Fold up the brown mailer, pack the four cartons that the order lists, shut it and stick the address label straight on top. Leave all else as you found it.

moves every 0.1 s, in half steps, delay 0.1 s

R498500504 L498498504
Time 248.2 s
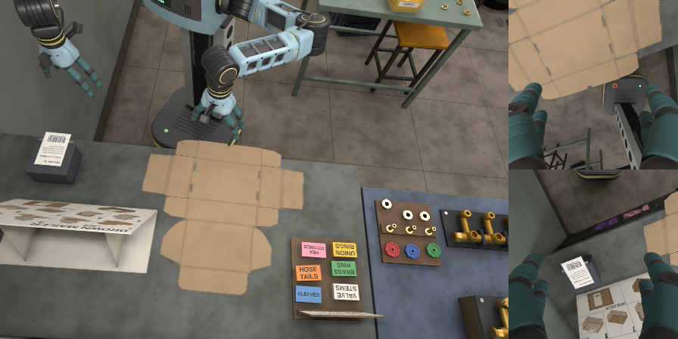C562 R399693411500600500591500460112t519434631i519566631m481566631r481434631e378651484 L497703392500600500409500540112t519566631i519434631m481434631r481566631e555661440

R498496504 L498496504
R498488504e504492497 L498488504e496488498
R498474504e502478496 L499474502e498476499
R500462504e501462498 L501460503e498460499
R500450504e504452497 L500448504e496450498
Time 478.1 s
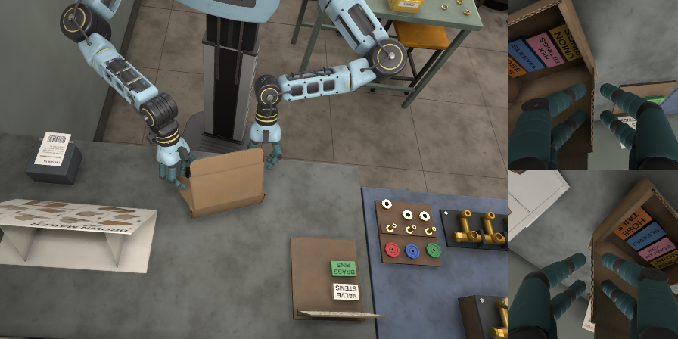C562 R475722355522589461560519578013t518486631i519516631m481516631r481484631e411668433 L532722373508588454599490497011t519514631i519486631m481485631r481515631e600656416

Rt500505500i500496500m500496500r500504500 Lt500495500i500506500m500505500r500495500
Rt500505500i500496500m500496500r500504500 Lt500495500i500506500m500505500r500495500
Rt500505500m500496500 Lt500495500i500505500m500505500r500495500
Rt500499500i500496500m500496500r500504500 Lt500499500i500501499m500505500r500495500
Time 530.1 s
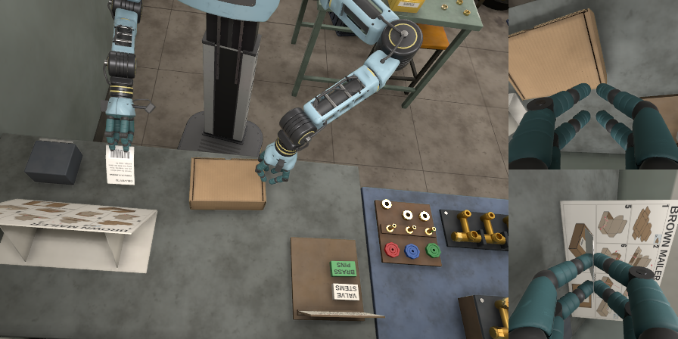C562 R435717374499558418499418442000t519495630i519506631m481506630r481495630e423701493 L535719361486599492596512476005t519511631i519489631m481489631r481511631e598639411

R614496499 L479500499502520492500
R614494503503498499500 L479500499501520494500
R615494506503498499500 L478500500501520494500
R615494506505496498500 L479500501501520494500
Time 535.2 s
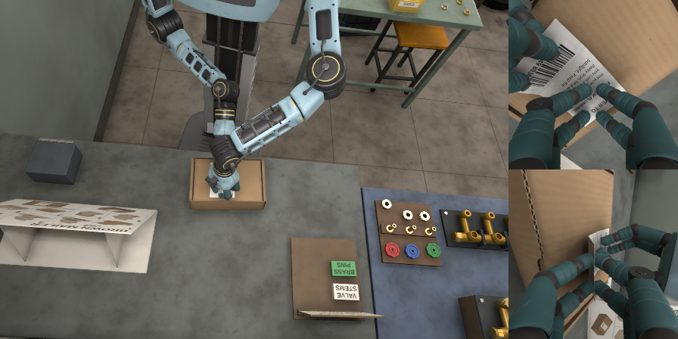C562 R502738378502555417502417445000t519494630i519506631m481506630r481494630e450702480 L503743359500600499575499434004t519511631i519491630m481489631r481511631e560654397

R500498500 Li500494503
Rt500503499i500491496m500492496r500506497
Rt500499500i500499500m500499500r500501500 Li500493503
Rt500498500i500502500m500502500r500498500
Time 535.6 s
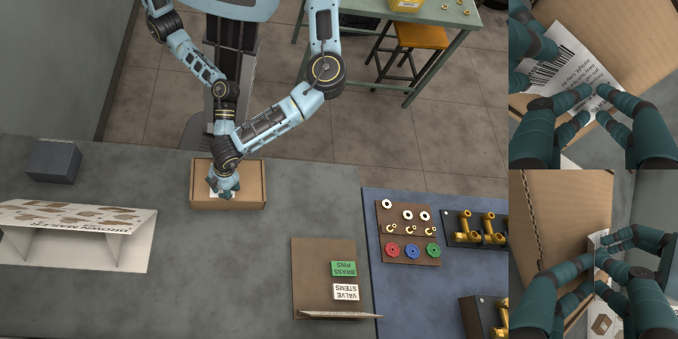C562 R502738378502555417502417445000t519493630i519506631m481507631r481493630e450702480 L503743359500600499575499434004t519511631i519490630m481489631r481511631e560654397

Rt500496500i500504500m500504500r500496500 Li500493503
Rt500490500i500512500m500511500r500489500 Li500493503
Rt500486500i500513500m500512500r500485500 Li500493503
Rt500486500r500485500 Li500493503r500502501
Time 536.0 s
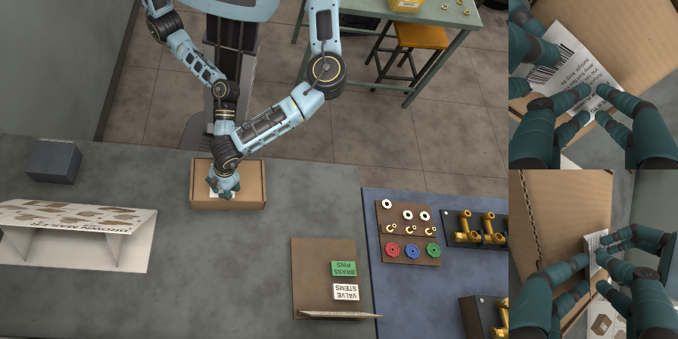C562 R503738378502555417502417445016t519483631i519515631m481515631r481483631e450702480 L503743359500600499575499434005t519511631i519489631m481489631r481510631e560654397

Rt500490500m500506501r500489500
Rt500494500r500493500
Ri500498500m500499500r500498500 Li500493502
Rt500506499i500491498m500492498r500509499
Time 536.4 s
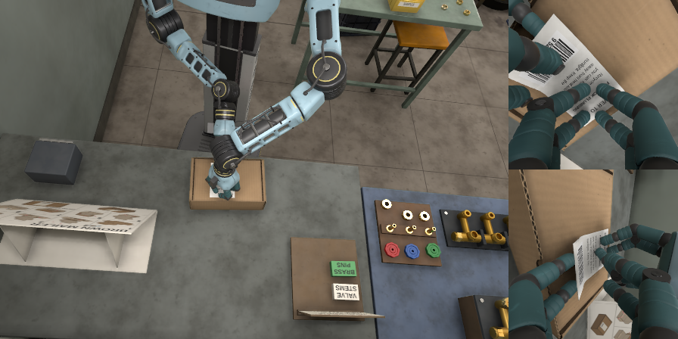C562 R503738378502555417502416445030t519473631i519519631m481520631r481473631e450702480 L503743359500600499575499434005t519511631i519489631m481489631r481510631e560654397

Rt500512498i500485495m500486495r500517496 Lt500501500r500503501
Rt500513497i500484494m500485494r500518495
Rt500508498i500490496m500491496r500512496
Rt500504499i500496499m500496499r500507498 Lm500500501
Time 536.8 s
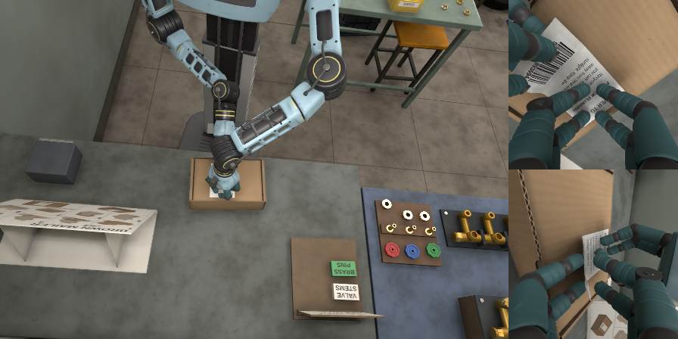C562 R503739377502555417502417445003t519485629i519504626m481505626r481486629e450702480 L503743359500600499575499434006t519511631i519489631m481489631r481510631e560654397

Rt500501501i500502502m500501502r500502500 Lr500504502
Rt500499501i500504503m500504503r500500501
Rt500499501i500504503m500504503r500499501
Ri500503502
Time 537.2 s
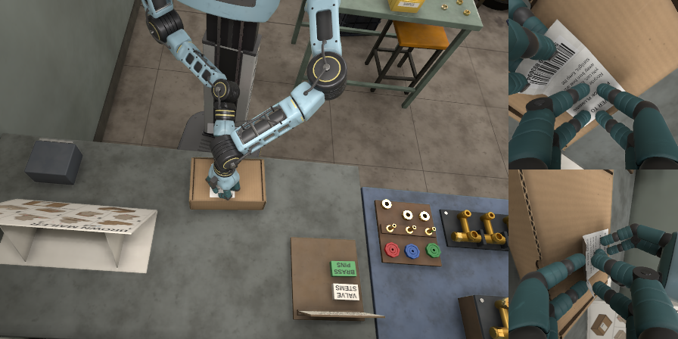C562 R503738378502555417502416445008t519483630i519507629m481508629r481485630e450702480 L503743359500600499575499434007t519512631i519488631m481490631r481511631e560654397

Ri500503502m500503502r500499501
Lr500504502
Ri500502501r500499501
R500500500
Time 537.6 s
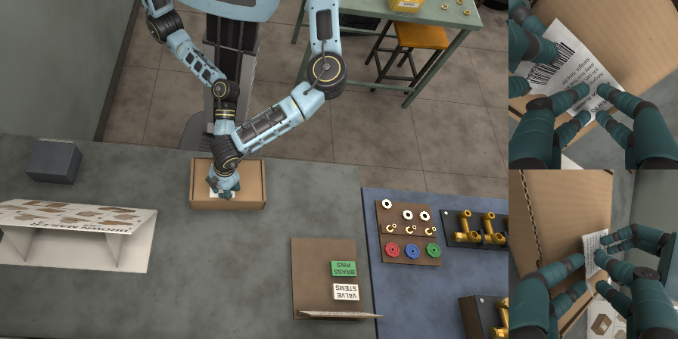C562 R503738378502555417502416445010t519483630i519509630m481511630r481485631e450702480 L503743359500600499575499434007t519512631i519488632m481490631r481511631e560654397

Rr500499500 Li500495502
Rm500501500 Li500495501m500499500
Ri500501500
R500500500 Li500496501m500498500r500505502
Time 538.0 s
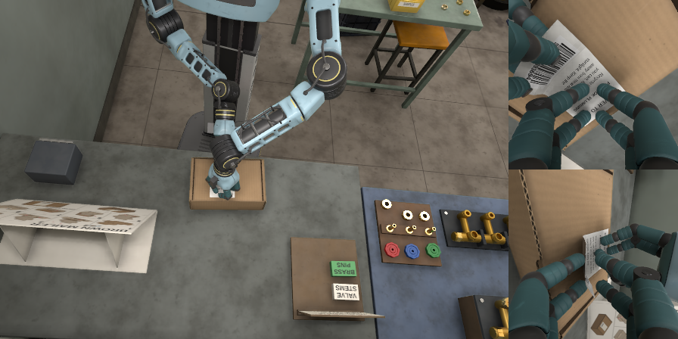C562 R503738378502555417502417445011t519483630i519510630m481511630r481484630e450702480 L503743359500600499575499434008t519512631i519487632m481489631r481510631e560654397

hold
hold
Rt500500501 Li500498501m500499501
hold
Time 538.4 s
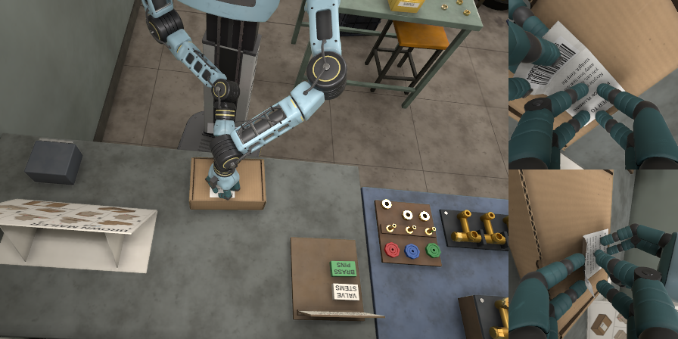C562 R503738378502555417502416445011t518484630i519511630m481511630r481484630e450702480 L503743359500600499575499434008t519512631i519487632m481489631r481510631e560654397

Li500499501
Rt500499500
Lr500505502
Li500499500
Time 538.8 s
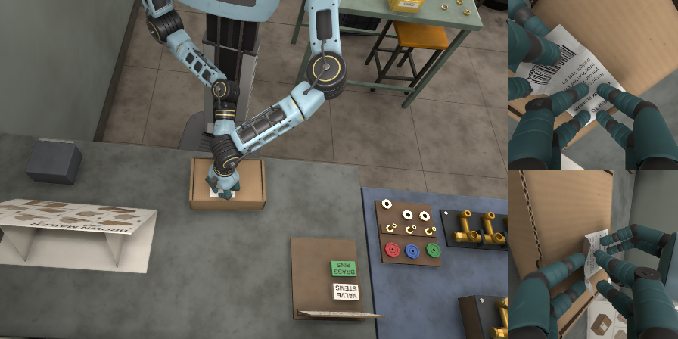C562 R503738378503555417502417445011t518483631i519511630m481511630r481484631e450702480 L503743359500600499575499434008t519512631i519487632m481489631r481511631e560654397

Rr500499500
R500500500 Li500500501
Li500501500
Lr500505502
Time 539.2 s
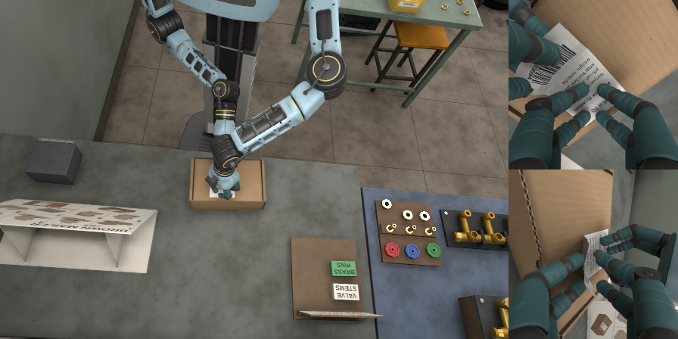C562 R503738378502555417502417445011t518483631i519511630m481511630r481484630e450702480 L503743359500600499575499434008t519512631i519488632m481489631r481511631e560654397

Lr500505502
hold
R501500498
Lm500498500
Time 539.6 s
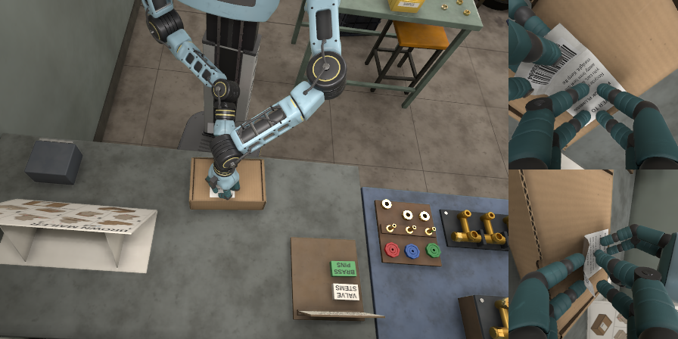C562 R503738378502555417502417445012t518483631i519511630m481511630r481484630e450702480 L503743359500600499575499434008t519512631i519488632m481489631r481511631e560654397

Li500501499
Li500502499
hold
Lt500499500m500498501
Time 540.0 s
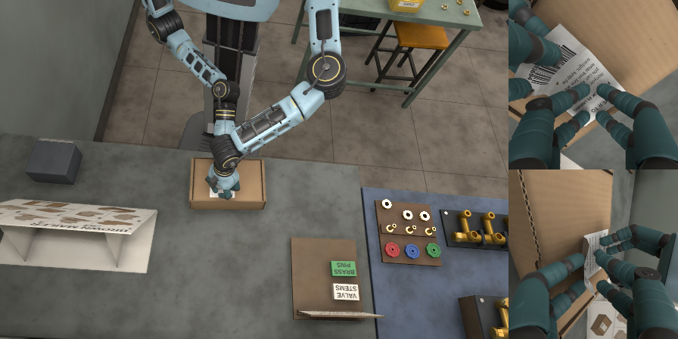C562 R503738377502555417502417445011t518483631i519511630m481511630r481484630e450702480 L503743359500600498575499434006t519511631i519489631m481489631r481511631e560654397

Li500500501
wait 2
Li500499500
Lt500501500r500506503
hold
Lm500499501
hold
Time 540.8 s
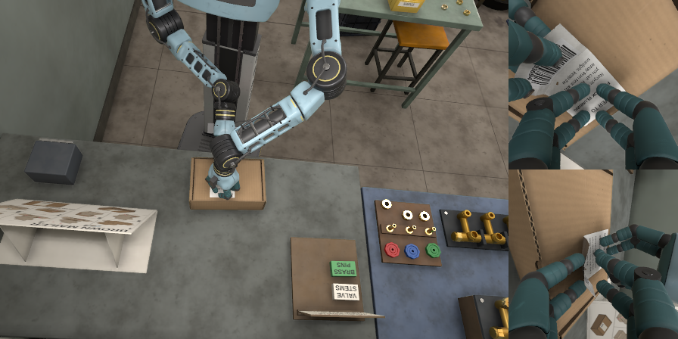C562 R503738377502555417502417445011t518483631i519511630m481511630r481484630e450702480 L503743359500600498575499434007t519511631i519488631m481489631r481511631e560654397

hold
R500500504t500499500i500502500m500502500
R500498509t500496500i500507501m500507501r500496501
R500498513t500493500i500512501m500511501r500493501
R500496513t500494500i500512500m500511500r500493500
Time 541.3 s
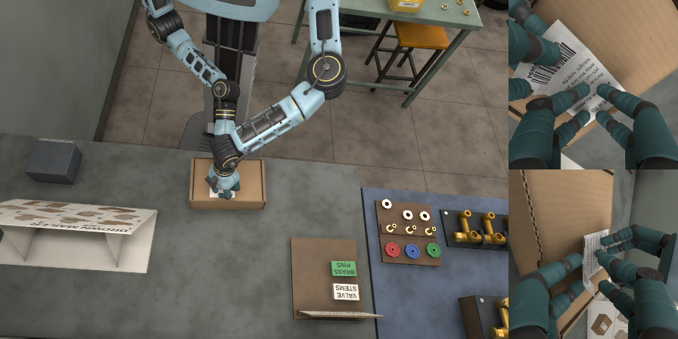C562 R503738378502555417502417445022t518478631i519516631m481517631r481480631e450702481 L503743359500600498575499434007t519511631i519488631m481489631r481511631e561654397

R500496513t500496500m500508500r500494500
Rr500496499
R500496509i500502500 Li500501500
Rt500501500
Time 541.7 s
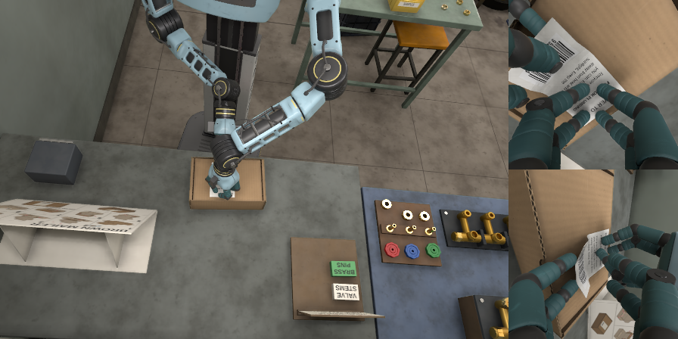C562 R503738379503555416502416445034t518474631i519524631m481525631r481473632e450702482 L503743359500600499575499434006t519511631i519489631m481489631r481510631e561654397

Lr500507503
Rr500501499
R500498509r500502499
R499498515 Lr500508503
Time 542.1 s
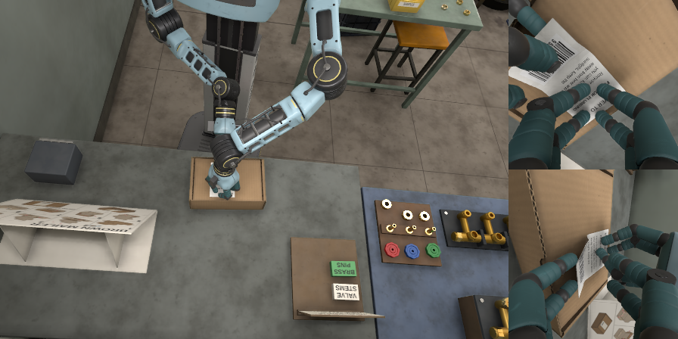C562 R503738380503555416502416445034t518475631i519525631m481525631r481474631e450702482 L503743359500600498575499434006t519511631i519489631m481489631r481510631e561654397

R499496520
R499496521r500501500
R498496519
hold
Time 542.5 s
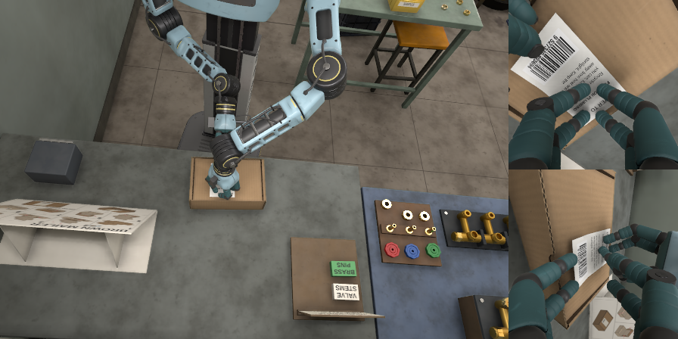C562 R503737383503555417502417445034t518475631i519525631m481525631r481475631e449703485 L503743359500600498575499434006t519511631i519489631m481489631r481510631e560654397

hold
hold
Lr500508502
hold
R498498504500498500500t500494499i500506500m500506500r500494500 Lt500506500i500494500m500493500r500515502
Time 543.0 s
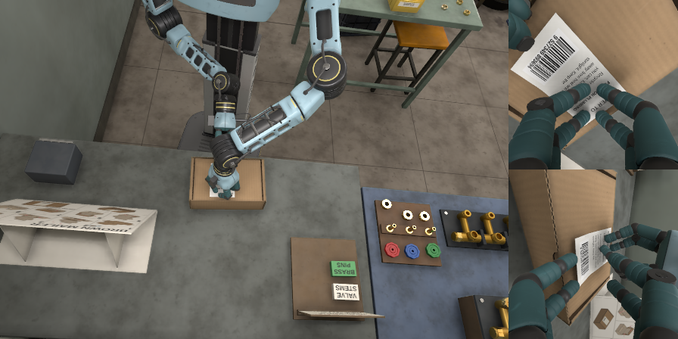C562 R503737384502555417502417445034t518475631i519525631m481525631r481475631e449703485 L503743359500600498575499434006t519512631i519489631m481489631r481511631e560654397

R486484520504496506500t500482499i500518500m500518500r500482500 Lt500518500i500483500m500479500r500528501
R470470535509494518500t500472500i500529500m500529500r500471500 L502506501t500520500i500481500m500476500r500531500
R449466529520490538500t500466500i500531501m500531501r500469501 L504492506t500518500i500482499m500478499r500529499e504486497
R430470513529484556500i500525500m500525500r500476500 L502478514500498500500t500512499i500491499m500485498r500522498e511482496
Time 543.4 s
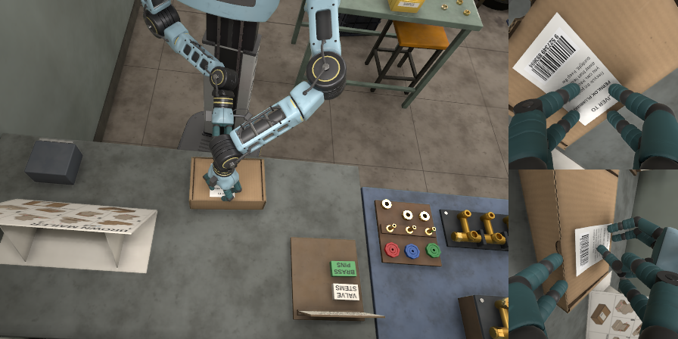C562 R497733388498561421515422440098t518440632i519555632m481555632r481445632e446703488 L503743359500600499575499434046t519532631i519470631m481466631r481539631e560654396

R419474497536480568500i500516499m500516499r500484499 L500474529500496500500t500505500i500499500m500495500r500503500e519480498
R415476493541478573500 L499482544500494500500t500496501m500505501r500490501e522486500
R413478492540478574500 L498492555500494500500t500493501i500503500m500508501r500486501
R412478489540480574500r500499500 L498498559500494500500m500507500
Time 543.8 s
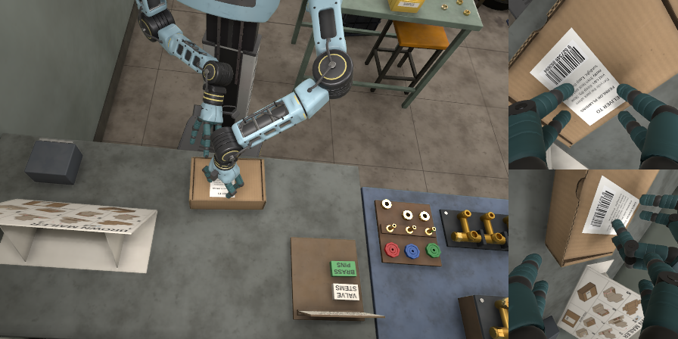C562 R482729387481572433552450431112t518434631i519567631m481566631r481434631e442703481 L503740366500600499577499437041t519530631i519473631m481469631r481533631e564651396

R407484480541482577500 L496508560m500504500r500494500
R416480486540482574500 L498518541500496500500i500499500
R426486487534486563500 L497522530
R444488491526492548500e490486451 L499518515
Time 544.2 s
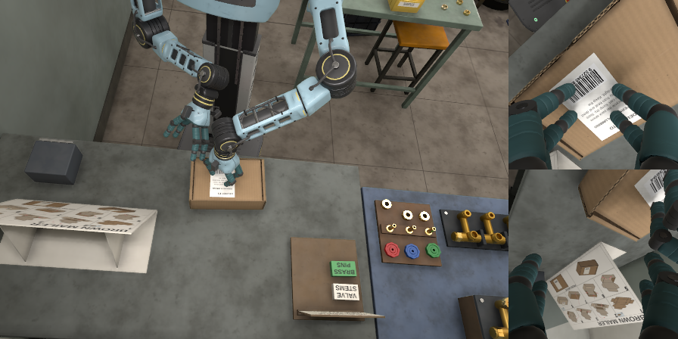C562 R470727385460572444571486431112t518434631i519566631m481566631r481434631e440701471 L503742372500600499579499439040t519529631i519472631m481472631r481529631e566652397

R468492498515496529500 L499508506
L500498504500498500500
R493498501 L499486506500480500500r500499500
L498476508500458500500
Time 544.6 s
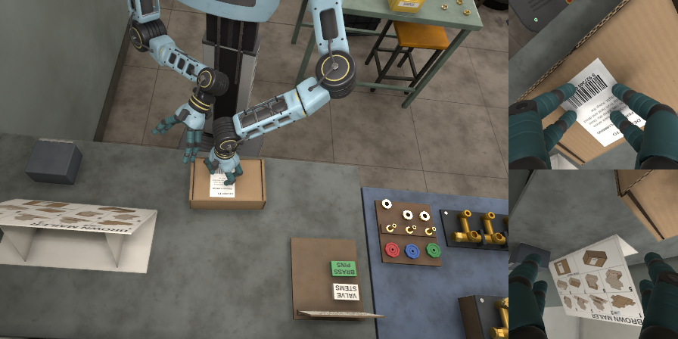C562 R465726384452570448573499432112t518434631i519566631m481566631r481434631e439700467 L503743372500600499581499441040t519529631i519472631m481472631r481528631e566652397

L499478511499432502500
L500488513499416502500e504500500
L500504513500414500500e501508503
L498514510500424500500e495512502
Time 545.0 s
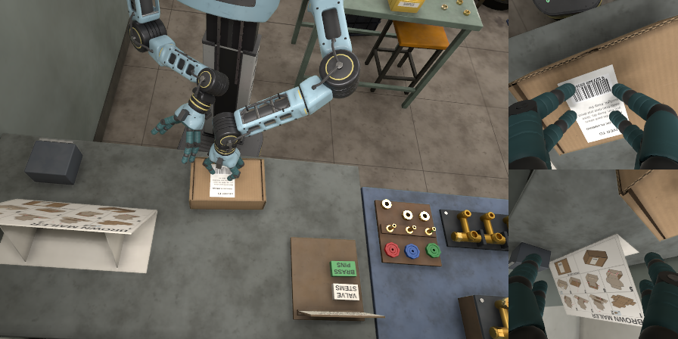C562 R465726384452570448573500432112t518434631i519566631m481566631r481434631e439700467 L503740374500600499598500480040t519529631i519472631m481472631r481528631e567651397

L498520508500448500500e496512503
L497520505
hold
L500502500
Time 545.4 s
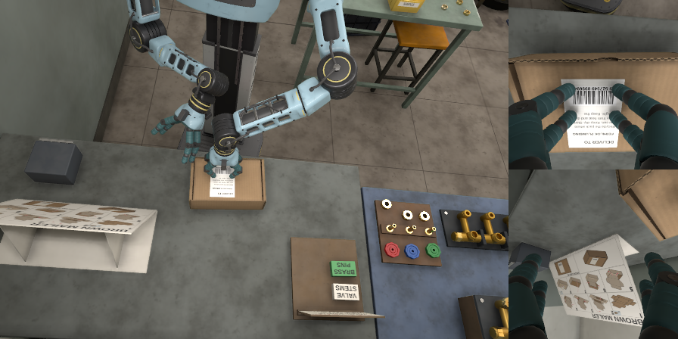C562 R465726384452570448573500432112t518434631i519566631m481566631r481434631e439700467 L502743375500600499600500503040t519529631i519472631m481472631r481528631e567653397

L503486495
L502474486
L501474470
L500484458
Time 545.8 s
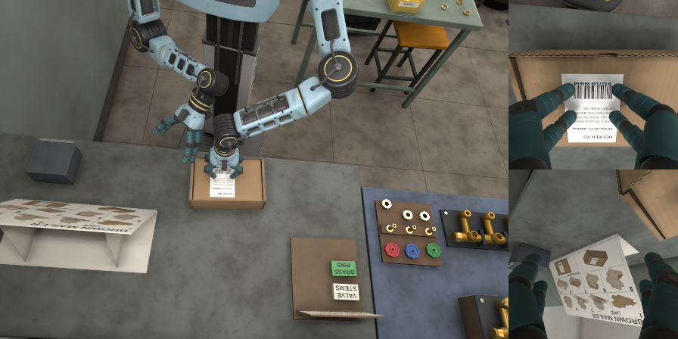C562 R465726384452570448573500432112t518434631i519566631m481566631r481434631e439700467 L503740371500600499600500503040t519529631i519472631m481472631r481528631e567652397

L500494449
L501498447
L501506452
L501514461
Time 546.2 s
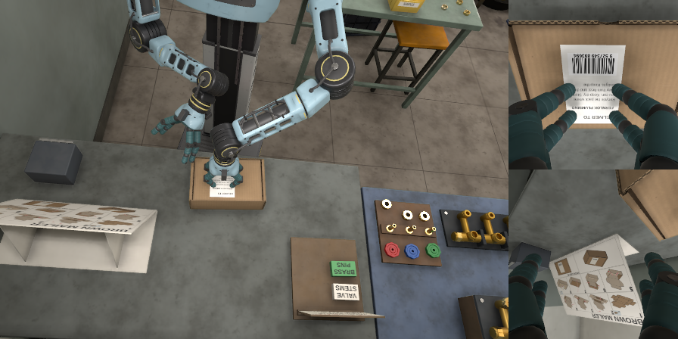C562 R465726384452570448573500432112t518434631i519566631m481566631r481434631e439700467 L503740363500600499600500503040t519529631i519472631m481472631r481528631e564653397

L501520474
L499520488
hold
L499500502
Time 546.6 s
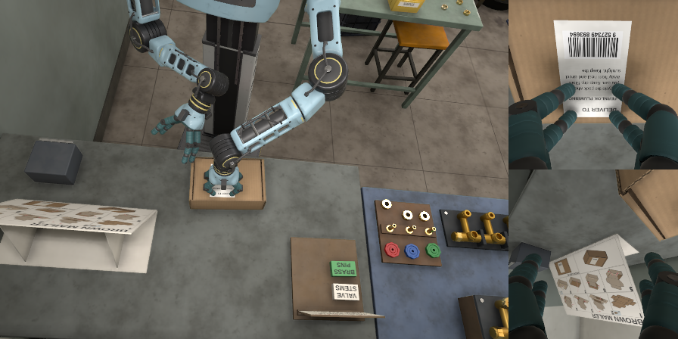C562 R465726385452570448573499432112t518434631i519566631m481566631r481434631e439700467 L503743360500600499600500503040t519529631i519472631m481472631r481528631e561655397

L505468503
L514434504m500500501e531462495
L538416509e558450499
L566424516e578452508
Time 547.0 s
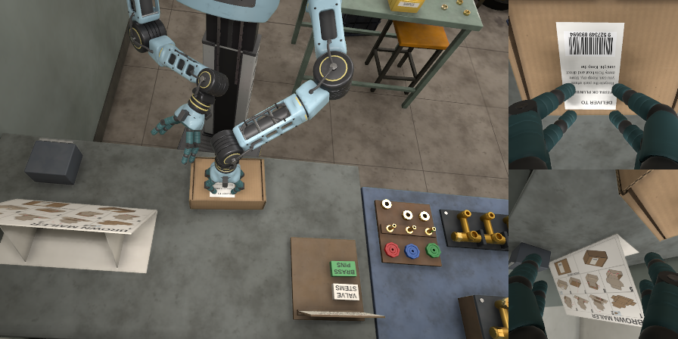C562 R465726384452570448573500432112t518434631i519566631m481566631r481434631e439700467 L505735360500600499600500503040t519528631i519472631m481472631r481528631e566650397

L590442521e593462520
L603456520e595468528
L608466520e597474537
L610468519e594476545
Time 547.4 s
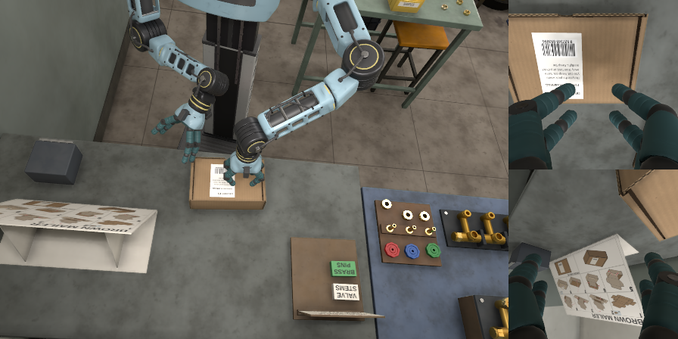C562 R465726384452570448573500432112t518434631i519566631m481566631r481434631e439700467 L524726363500600498600500503040t519528631i519472631m481472631r481528631e583644401

L610470521e588476548
L603470520
L574480517
hold
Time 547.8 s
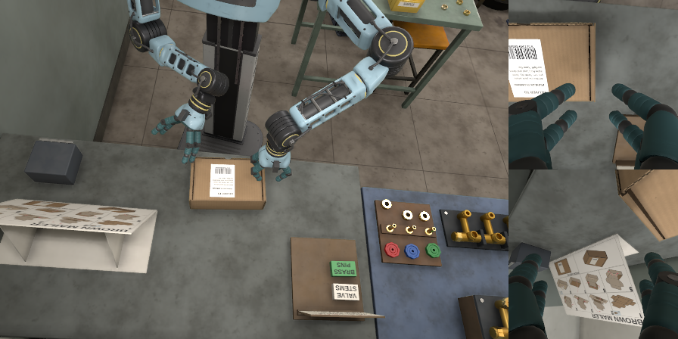C562 R466726384452570448573500432112t518434631i519566631m481566631r481434631e439700467 L540722366500600498600500503040t519528631i519472631m481472631r481528631e597640409

hold
hold
hold
hold
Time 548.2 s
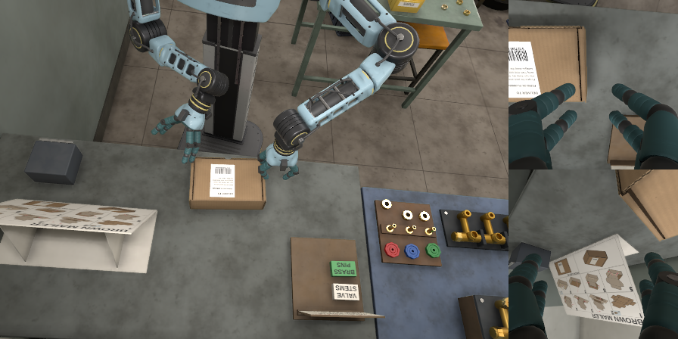C562 R465726384452570448573500432112t518434631i519566631m481566631r481434631e439700467 L540722366500600499600500503040t519528631i519472631m481472631r481528631e598640410

hold
hold
R499498506 L501498503
hold
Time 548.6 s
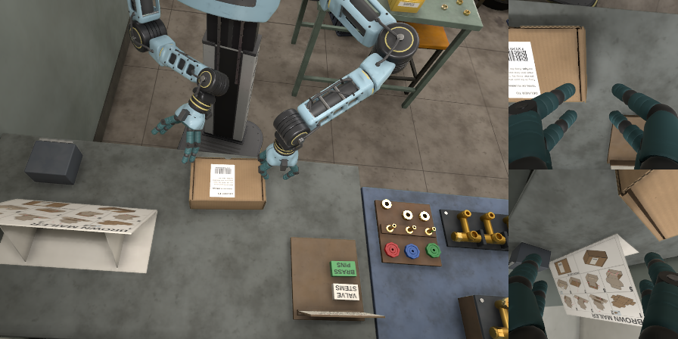C562 R466726385452570448573500432112t518434631i519566631m481566631r481434631e439700467 L541722366500600499600500503040t519528631i519472631m481472631r481528631e598640410

hold
hold
hold
R496496503 L501496503t500511499i500488500m500488499r500512500
R493494501 L503494504t500523499i500476500m500476499r500524500
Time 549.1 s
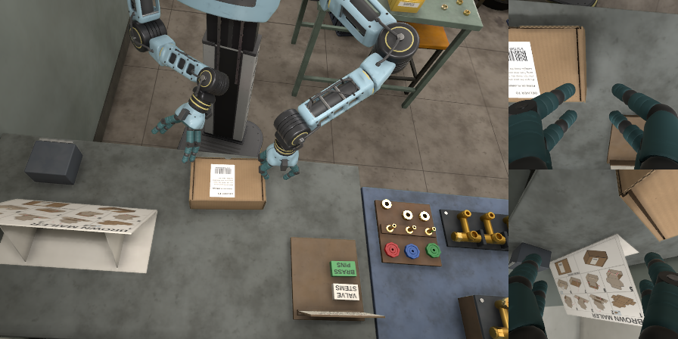C562 R465726385452570448573500432112t518434631i519566631m481566631r481434631e439700467 L541722366500600499600500503045t519531631i519470631m481470631r481530631e598640410

R490494502 L505492503t500533500i500467500m500466500r500534500
R490494502 L505492503t500526500i500472500m500472500r500528500
R492494503 L505492503
R492494503 L505492503t500505499
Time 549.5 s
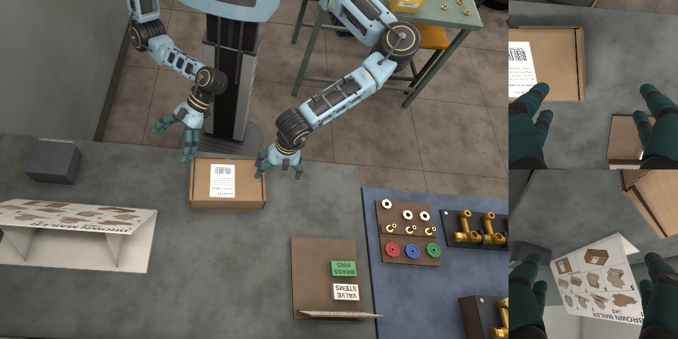C562 R464725385452570448573500432112t518434631i519566631m481566631r481434631e438700467 L542720366500600499600500503112t518565631i519435631m481435632r481564632e599639411

R492492503 L505492503t500502500
R490492502 L505494503
R490492502 L505494503
R490494502 L507492503
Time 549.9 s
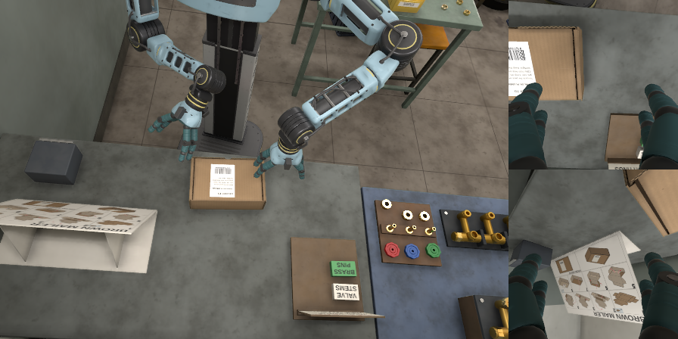C562 R463723385452570448573500432112t518434631i519566631m481566631r481434631e437701468 L543719366500600499600500503112t518566631i519434631m481434631r481566631e600639412

R492494503 L507492503
R492494503 L507492503
R492494503 L505494503
R490494502 L505494503
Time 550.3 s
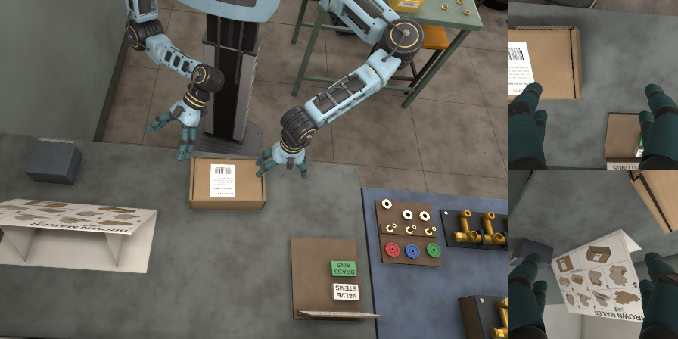C562 R462723385452570448573500432112t518434631i519566631m481566631r481434631e436701468 L545718366500600499600500503112t518566631i519434631m481434631r481566631e601639412

R490492502 L505492503
R490492502 L505492503
R492492503 L505492503
R492494503 L505492503
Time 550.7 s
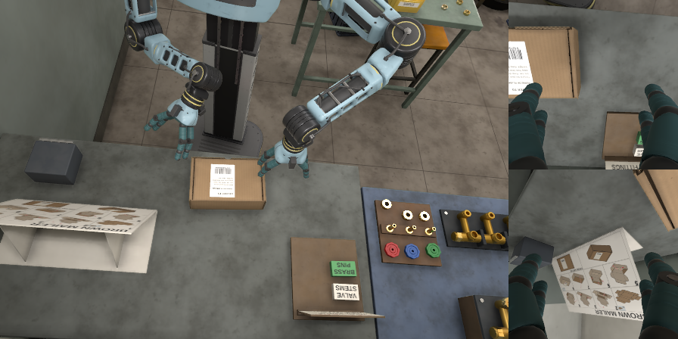C562 R460721385452570448573500432112t518434631i519566631m481566631r481434631e435701468 L546717366500600499600500503112t518566631i519434631m481434631r481566631e601638413

R490494502 L505492503
R490494502 L505494503
R493494501 L503496504
hold
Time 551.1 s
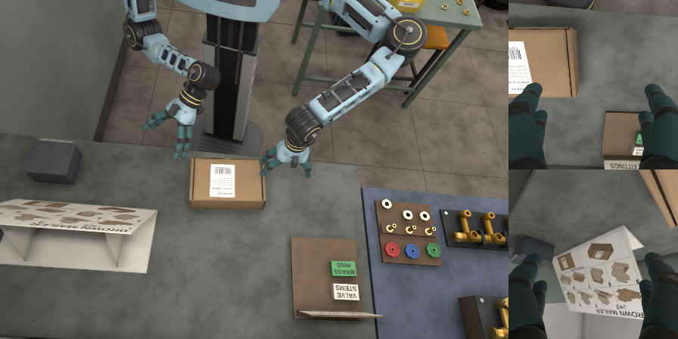C562 R459721385452570448573499432112t518434631i519566631m481566631r481434631e435701468 L547717366500600499600500503112t518566631i519434631m481434631r481566631e602638414

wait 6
R496500503
hold
hold
hold
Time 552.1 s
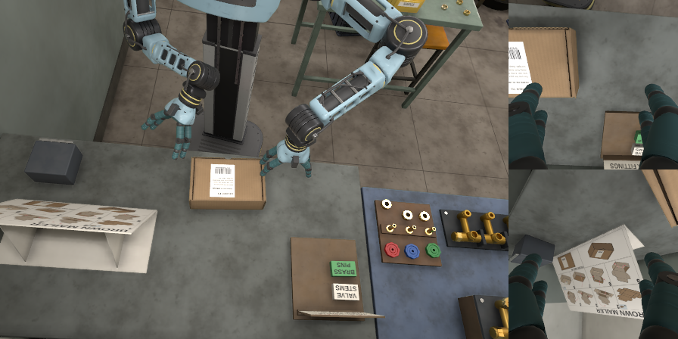C562 R459721385452570448573500432112t518434631i519566631m481566631r481434631e435701468 L547717366500600499600500503112t518566631i519434631m481434631r481566631e602638414

hold
hold
hold
hold
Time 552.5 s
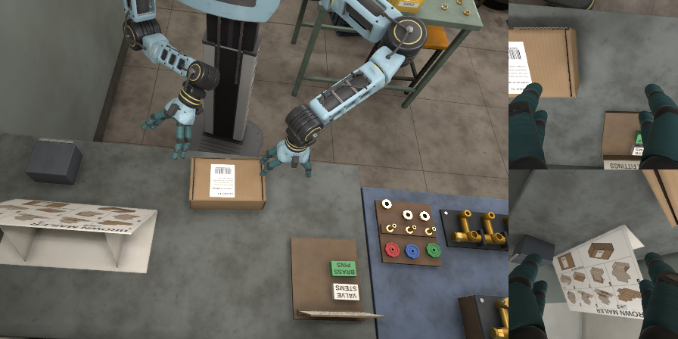C562 R459721385452570448573500432112t518434631i519566631m481566631r481434631e435701468 L547717366500600499600500503112t518566631i519434631m481434631r481566631e602638414

hold
hold
hold
hold
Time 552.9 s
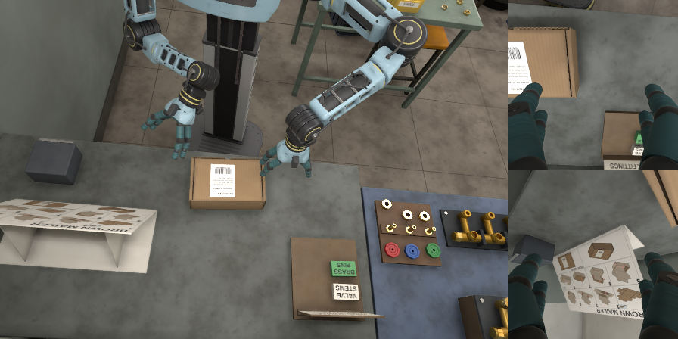C562 R459721385452570448573500432112t518434631i519566631m481566631r481434631e435701468 L547717366500600499600500503112t518566631i519434631m481434631r481566631e602638414

done
